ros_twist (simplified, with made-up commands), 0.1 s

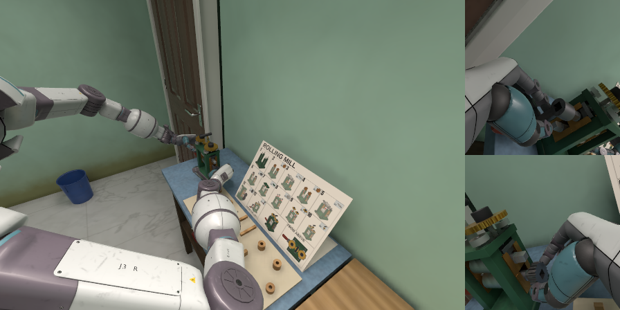R 698 165 77, 17 84 -52, 98 -8 18, 21, tips 21 28 153, 23 83 154, 9 56 79. L 705 405 79, -3 -99 -16, -100 3 0, 12, tips 21 -40 153, 34 -72 155, 8 -73 155. Camera 311 -566 721, 46 70 -56, 83 -55 -1

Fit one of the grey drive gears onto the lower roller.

right_twist: {linear: {x: -0.001, y: 0.022, z: 0.002}, angular: {x: 0.00, y: 0.00, z: 0.00}}
right_gripper: {position: 0.006}
right_thumb: {thumb_x: 0.000, thumb_y: 0.000, thumb_z: 0.000}
right_index: {index_x: 0.000, index_y: 0.000, index_z: 0.000}
right_middle: {middle_x: 0.000, middle_y: 0.000, middle_z: 0.000}
left_twist: {linear: {x: 0.000, y: 0.000, z: 0.000}, angular: {x: 0.00, y: 0.00, z: 0.00}}
left_gripper: {position: 0.000}
left_thumb: {thumb_x: 0.000, thumb_y: 0.000, thumb_z: 0.000}
left_index: {index_x: 0.000, index_y: 0.000, index_z: 0.000}
left_middle: {middle_x: 0.000, middle_y: 0.000, middle_z: 0.000}
